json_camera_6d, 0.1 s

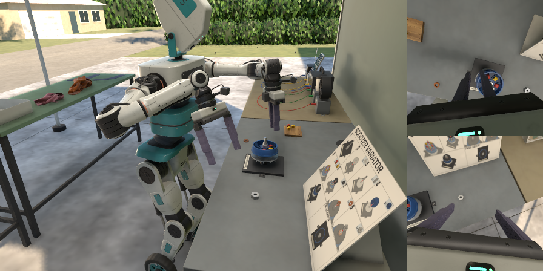R 71 60 951, 35 93 10, -67 32 -67, 126. L 312 -39 1236, 13 92 36, 15 34 -93, 28. Base. Camera 625, -3 -92 -40
{"right": {"position": [0.071, 0.060, 0.951], "rotation": [0.655, -0.164, -0.737, -0.672, 0.320, -0.668], "gripper": 0.126}, "left": {"position": [0.312, -0.039, 1.236], "rotation": [0.980, -0.178, 0.092, 0.149, 0.343, -0.928], "gripper": 0.028}, "base": [0.000, 0.000, 0.000]}

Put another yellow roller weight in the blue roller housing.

{"right": {"position": [0.071, 0.059, 0.951], "rotation": [0.655, -0.165, -0.737, -0.672, 0.319, -0.668], "gripper": 0.126}, "left": {"position": [0.335, -0.051, 1.286], "rotation": [0.980, -0.200, 0.013, 0.082, 0.345, -0.935], "gripper": 0.028}, "base": [0.000, 0.000, 0.000]}
